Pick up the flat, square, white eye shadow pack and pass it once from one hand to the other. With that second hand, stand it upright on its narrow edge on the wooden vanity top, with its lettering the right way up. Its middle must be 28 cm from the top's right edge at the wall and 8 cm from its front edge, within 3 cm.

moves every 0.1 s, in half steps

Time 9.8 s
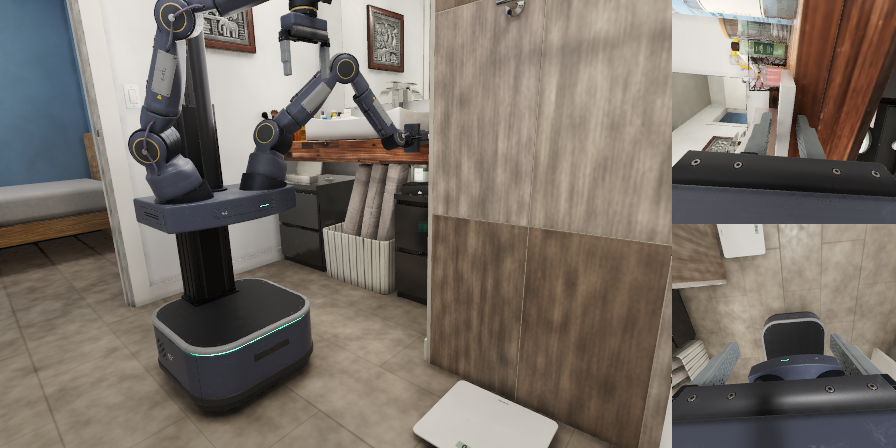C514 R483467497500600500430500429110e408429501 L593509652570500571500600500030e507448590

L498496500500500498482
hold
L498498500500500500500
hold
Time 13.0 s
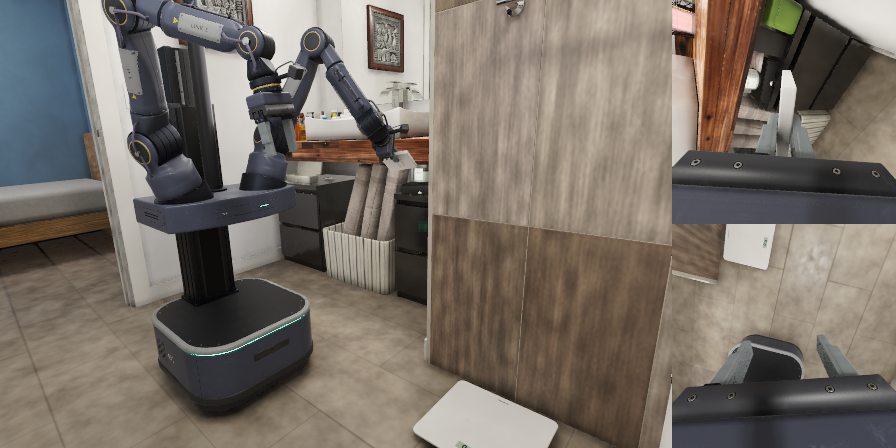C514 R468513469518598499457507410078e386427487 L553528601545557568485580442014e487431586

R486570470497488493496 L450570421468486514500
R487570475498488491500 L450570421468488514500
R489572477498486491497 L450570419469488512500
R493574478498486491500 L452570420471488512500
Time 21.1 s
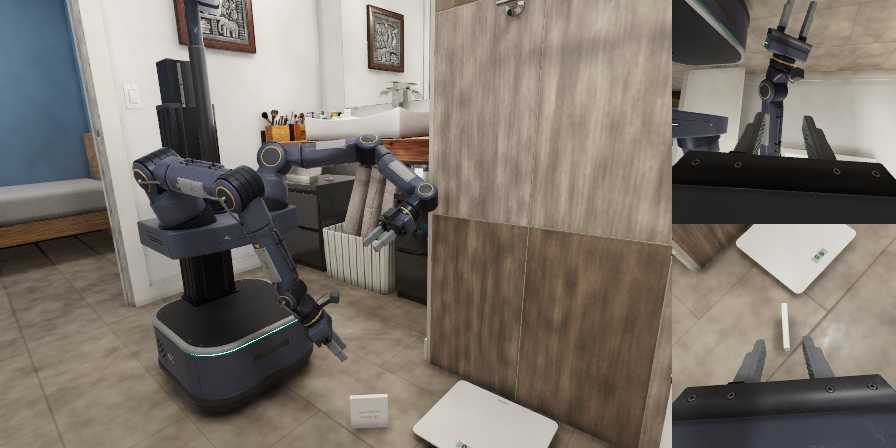C514 R498653487557582502503500400044e440530473 L519581506423550460546500411045e527516589

R500534500e500538498 L498534500e500538498
R500538500e500542500 L498538500e500542498
R500536500e500538500 L498536500e500538498
R500530500e500534500 L498530500e500534500
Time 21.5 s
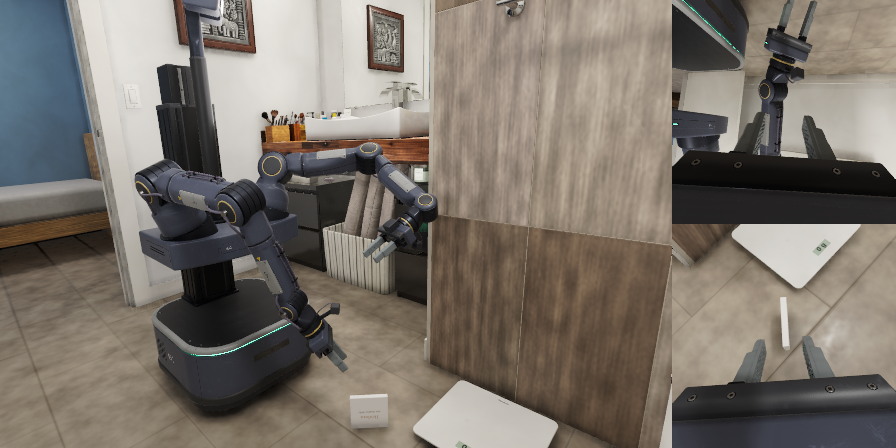C514 R498661487557582502503500400044e440538473 L518589506423550460546500411045e527524589

R498528500e500532498 L498528500e500534500
R498536500e500540498 L500536500e500540500
R500542500e500546500 L498542500e500544498
R500538502e500542500 L498538502e500540498
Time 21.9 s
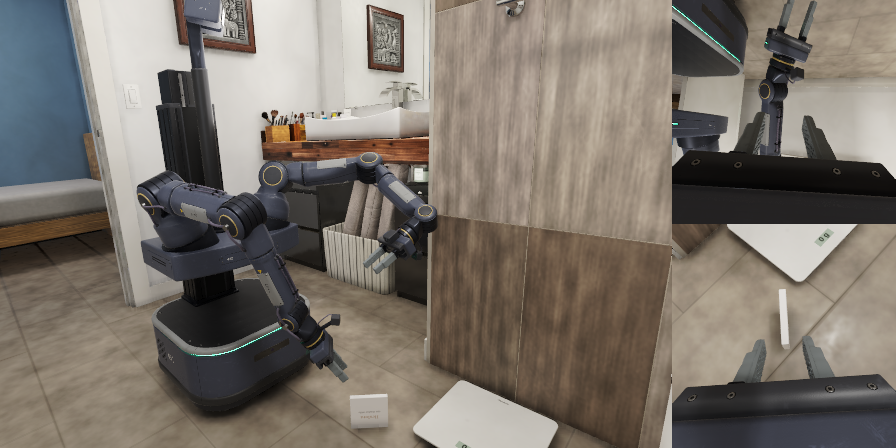C514 R498669487557582502503500400044e440546473 L518597505423550460546500411045e527532589

R500536500e500540500 L498536502e500540500
R500534500e500538500 L500534500e500540500
R500534500e500536500 L500534500e500536498
R500530500e500534500 L498530500e498532500
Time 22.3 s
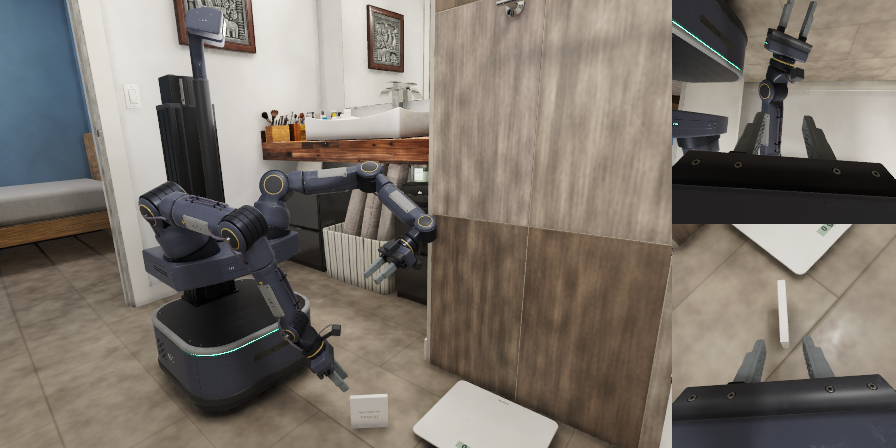C514 R498677487557582502503500400044e440554473 L519605506423550460546500411045e527540589

R498528500e500532498 L498528500e500534500
R498520500e500522498 L498520500e500528502
R500508500e502514500
Re500504500
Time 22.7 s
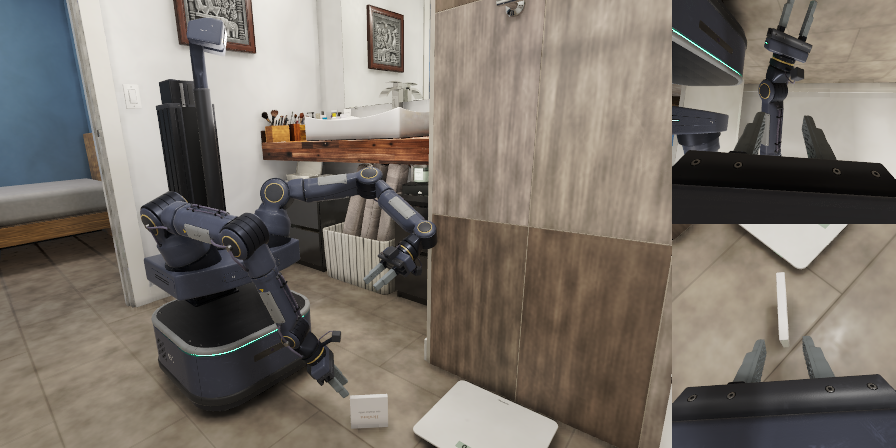C514 R498680487557582502503500400044e441559473 L518609506423550460546500411045e527546589

L500498500
hold
hold
R506510501500502500497
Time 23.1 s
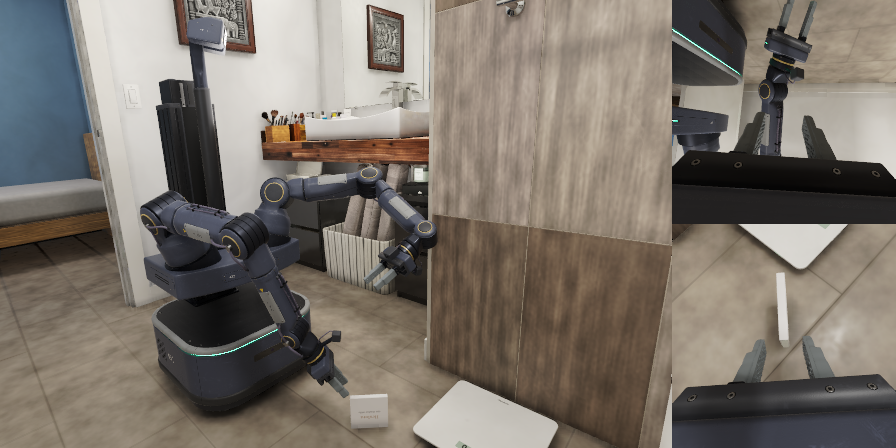C514 R498681487557582502503500400044e441559473 L518608506423550460546500411045e527546589

R514522501500502500493
R522532501
R526536502500500500489
R528538502
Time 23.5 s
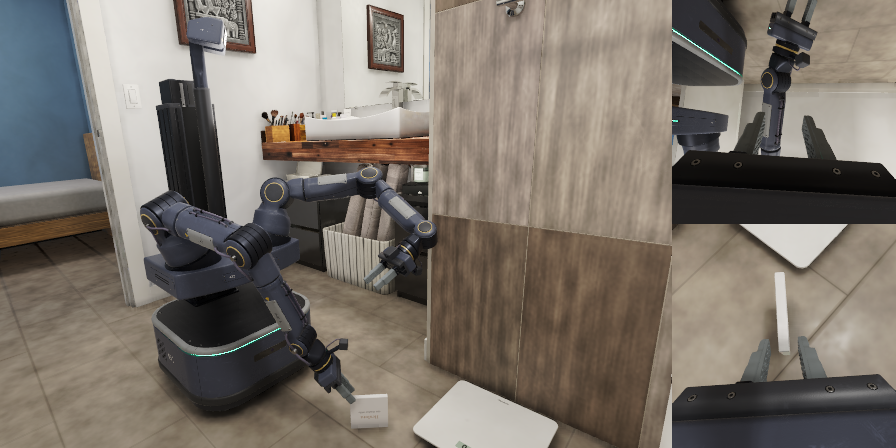C514 R502687487557582502502500400033e441566475 L518609506423550460546500411045e527546589

R526538502498502500497
R522534501
R518524502
R510514500
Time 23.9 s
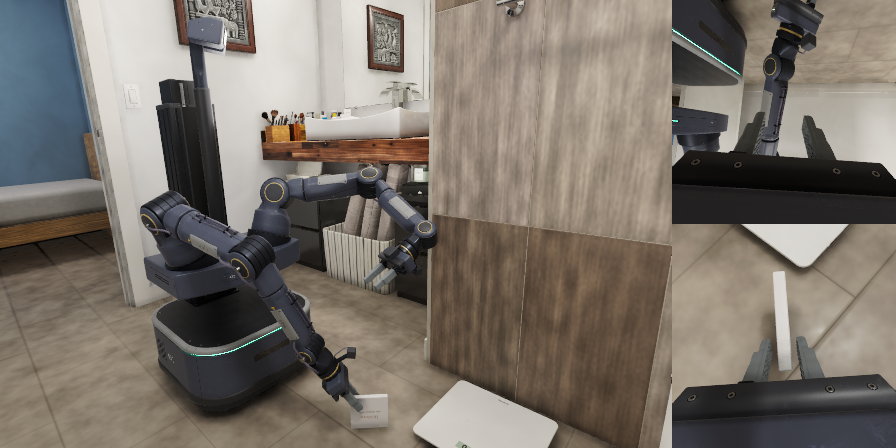C514 R508695488557582500502499400030e442575480 L518609506423550460546500411045e527546589

hold
hold
R500498500500500500481
hold
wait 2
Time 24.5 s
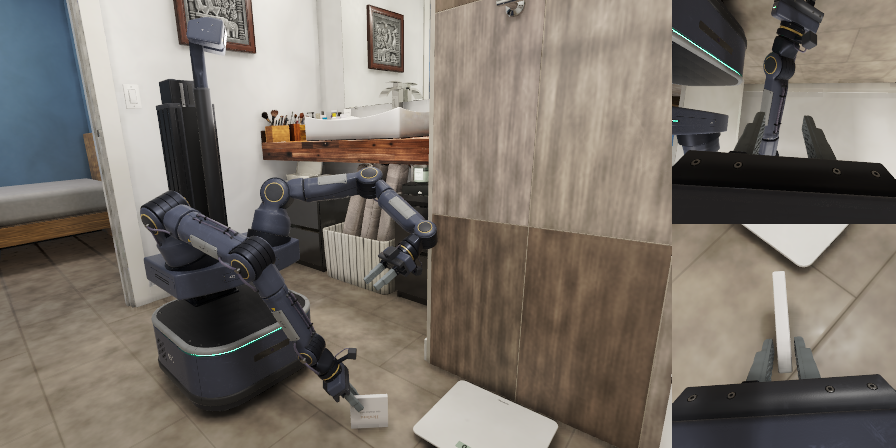C514 R508695488557582500501499400017e442576480 L518609506423550460546500411045e527546589

hold
hold
hold
R498498500500500498497
hold
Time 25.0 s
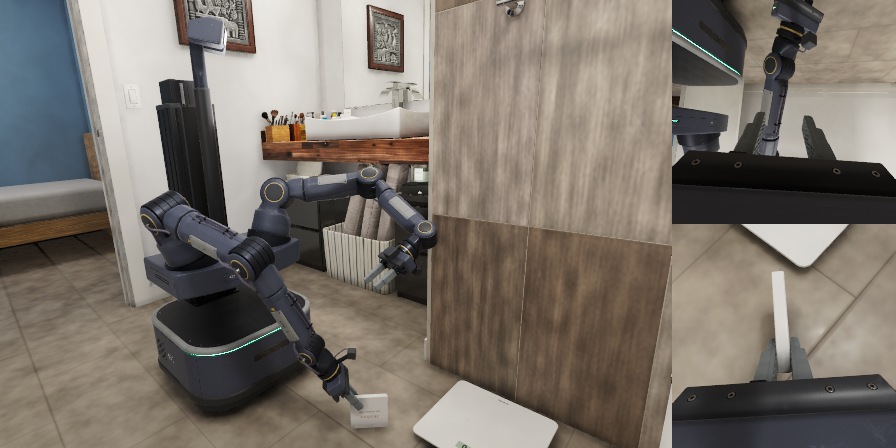C514 R508695488558582501501500400014e442576480 L518609506423550460546500411045e527546589

hold
hold
R502480500501498496500
R502462500502496492500
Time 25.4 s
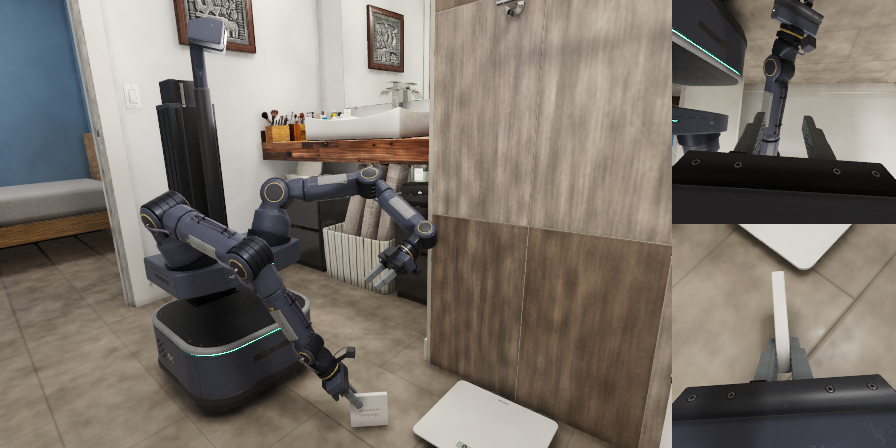C514 R508694488558581501502500400014e441575478 L518609506423550460546500411045e527546589

R496442501503494484500
R487428503507492479500
R481424504508490473500
R475428503507488469500e411506411
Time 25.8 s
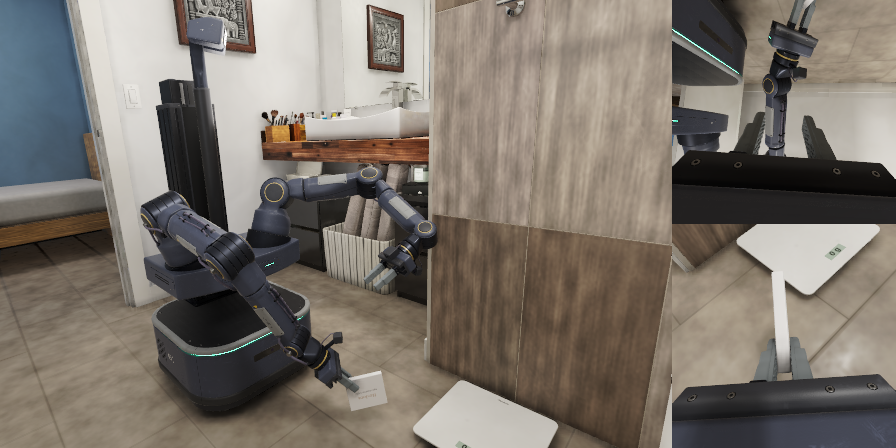C514 R505678488571570509509503400014e432569465 L518609506423550460546500411045e527546589

R472430504509486467500e398520416
R472428504509486467500e399524431
R472428504507486467500
R471430504507488467500
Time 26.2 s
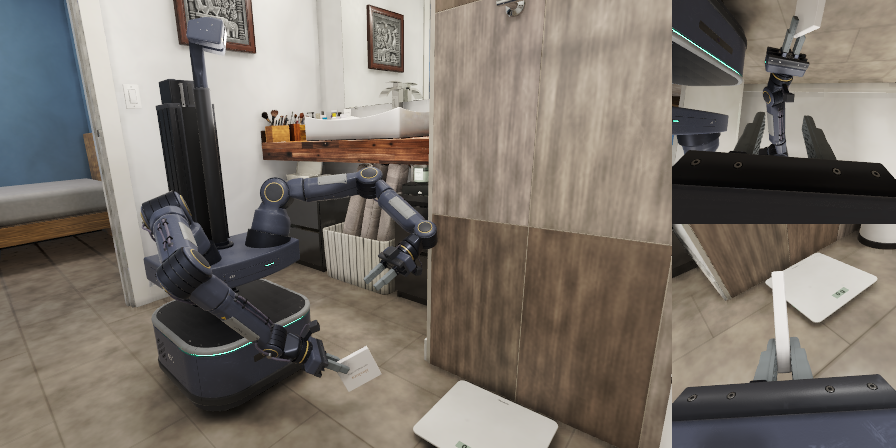C514 R499662489584550520520506402014e411572449 L518609506423550460546500411045e527546589

R475430503509488469500
R476428505509486469500
R478428505507486467500
R481428504507486467500
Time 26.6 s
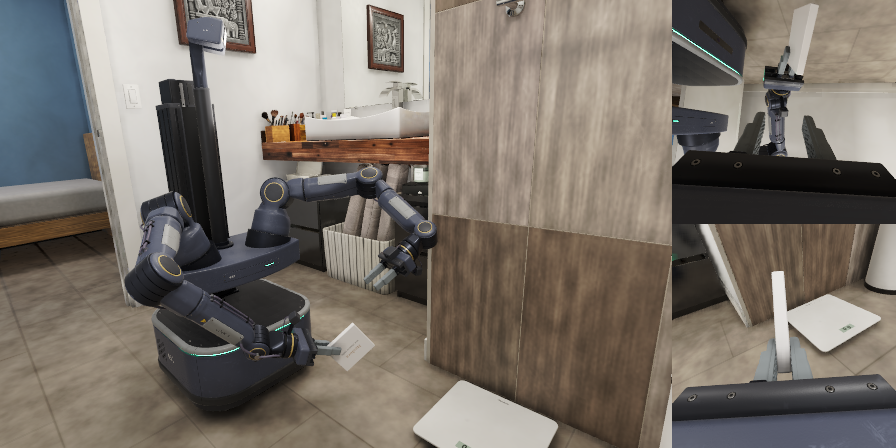C514 R494649489590531530529506405014e397573443 L518609505423550460546500411045e527546589

R485428505509486467500
R489426506509486469500
R489424506509486469500
R489428504507488469500
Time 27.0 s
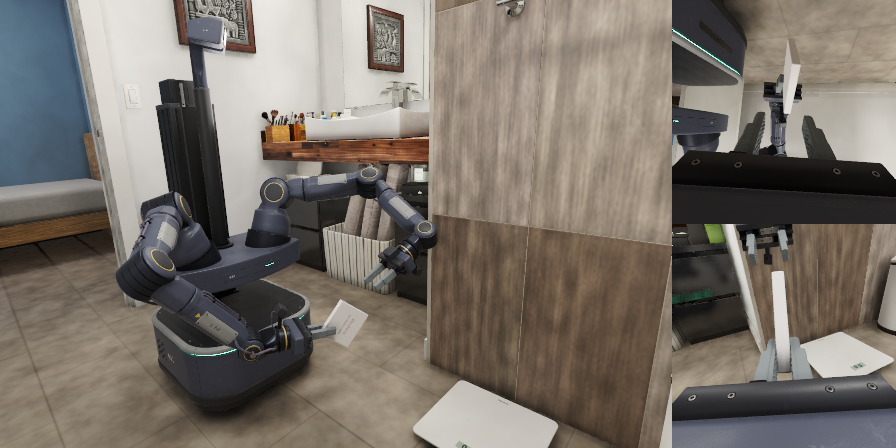C514 R491631490591504541541503409014e394569442 L518609505423550460546500411045e527546589

R491438502506490473500
R493452503505492479500
R498472502
R500490500501498496500
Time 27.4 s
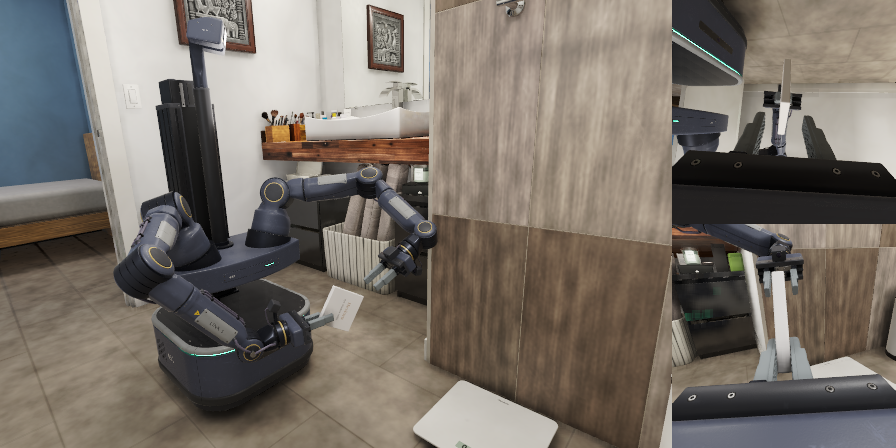C514 R490623491589492545546500411014e394567441 L518609505423550460546500411045e527546589

hold
R498498500500500498500
hold
L496500499498500500497
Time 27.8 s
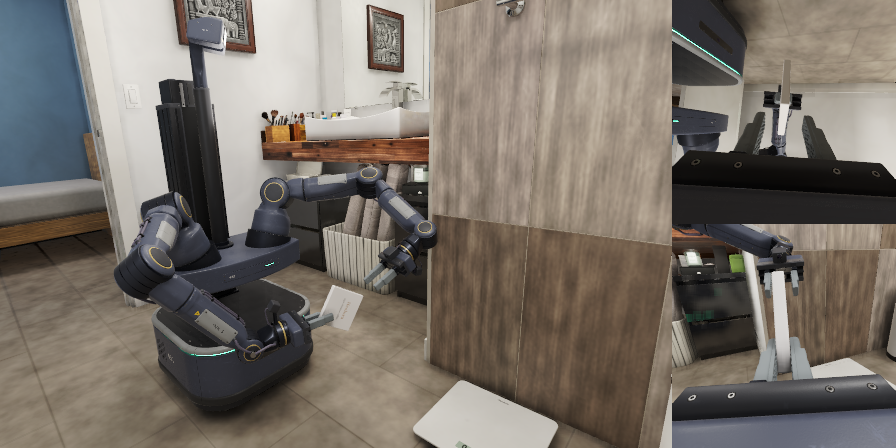C514 R490623491588491546546500411014e394567441 L518609505423550460546500411045e527546589

L487506495
L478512489
L467520483
L460524479
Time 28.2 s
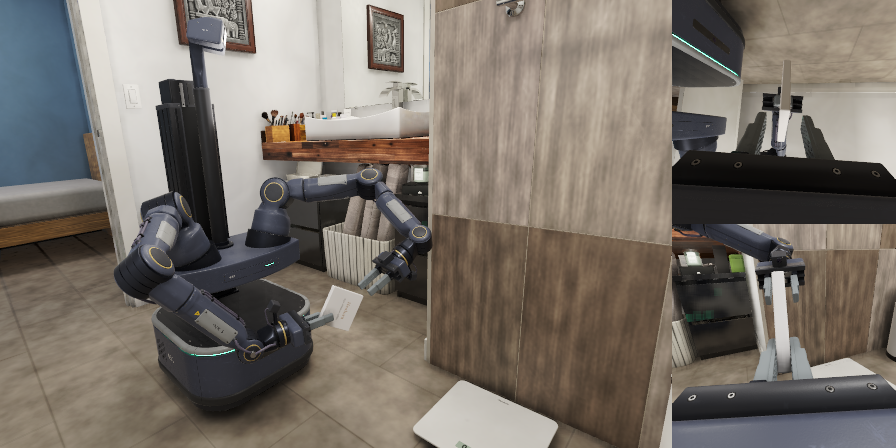C514 R490623491588491546546500411014e394567441 L513612503423549460546500411042e527547589

L456526478500500500493
L456526478500500500490
L463522482
L472518486
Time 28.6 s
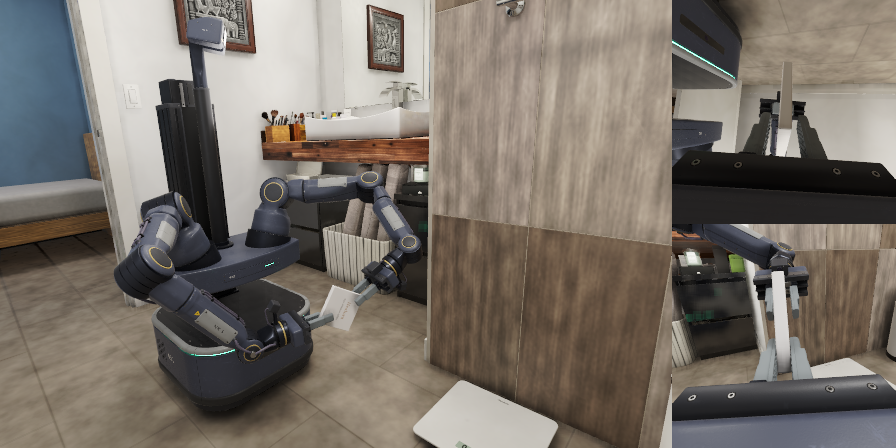C514 R490623491588491546546500411014e394567441 L504618498423549460546500411032e527549586

L483510492
hold
hold
L500498502500500498480
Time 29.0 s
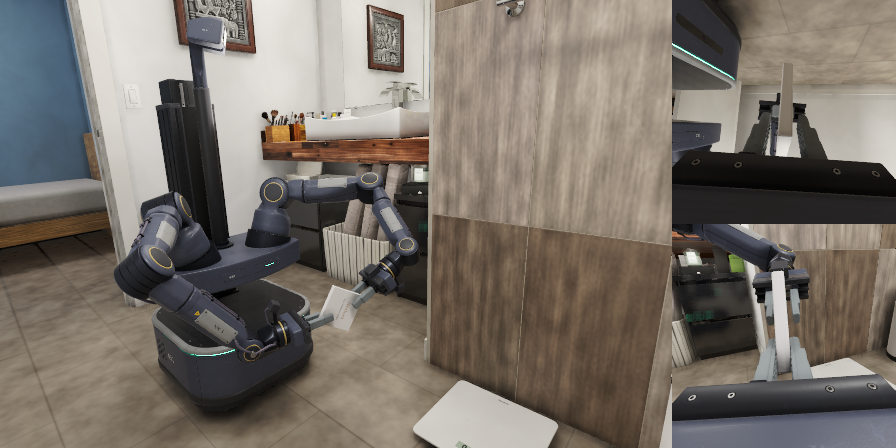C514 R490623491588491546546500411014e394567441 L503619497423549460546500411032e527550585

hold
hold
L500498500
hold
L500498500500500500497
